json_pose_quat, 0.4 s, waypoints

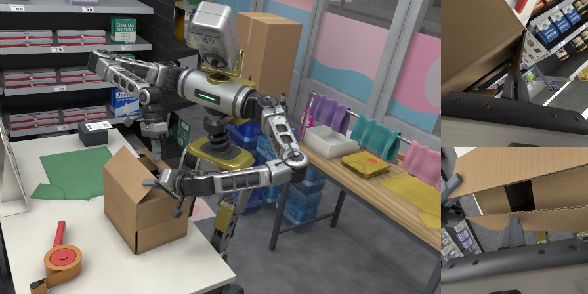R 378 -1 269, 12 32 -94, -33 -88 -34, 0. L 498 67 250, 8 -93 -36, 63 -23 74, 3. Base. Camera 1302 777 956, -77 -45 -46, -55 83 12
{"right": {"position": [0.378, -0.001, 0.269], "rotation": [0.169, -0.970, 0.174, -0.033], "gripper": 0.000}, "left": {"position": [0.498, 0.067, 0.250], "rotation": [0.545, 0.768, 0.297, -0.158], "gripper": 0.003}, "base": [0.000, 0.000, 0.000]}

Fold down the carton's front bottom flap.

{"right": {"position": [0.358, 0.001, 0.299], "rotation": [0.169, -0.969, 0.176, -0.033]}, "left": {"position": [0.503, 0.067, 0.256], "rotation": [0.519, 0.769, 0.323, -0.188], "gripper": 0.026}}
